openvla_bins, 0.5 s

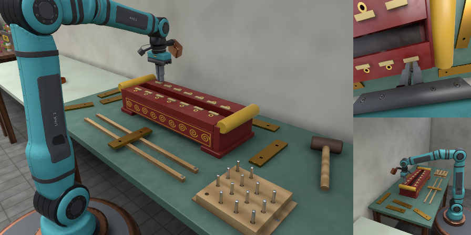R -73 -180 1268, 4 90 44, -70 -29 65, 7. Camera 1280, -3 -90 -43

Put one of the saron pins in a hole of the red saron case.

128 121 125 128 128 128 0
